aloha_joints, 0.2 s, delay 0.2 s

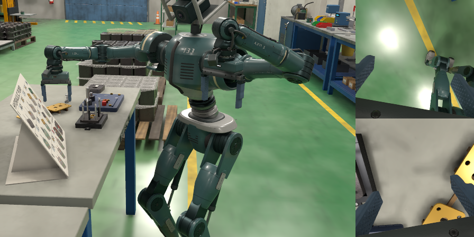R joints 62 71 -55 92 -98 98 -35, 446 -444 107, 0 2 -100, 80 -60 -1, 98. L joints 149 80 -121 104 106 -114 31, 351 438 294, 0 1 -100, 12 -99 -1, 110. Torso joints 393. Base. Camera 1214 1166 623, -65 -69 -33, -73 68 3
[2.605, 1.388, -2.119, 1.807, 1.846, -1.998, 0.546, 1.00, 1.078, 1.246, -0.955, 1.607, -1.702, 1.715, -0.619, 0.89, 0.393, 0.000, 0.000, 0.000]

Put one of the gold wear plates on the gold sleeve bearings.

[2.605, 1.389, -2.119, 1.807, 1.846, -1.998, 0.545, 1.00, 1.155, 1.016, -0.978, 1.034, -1.873, 1.647, -0.481, 0.89, 0.393, 0.000, 0.000, 0.000]
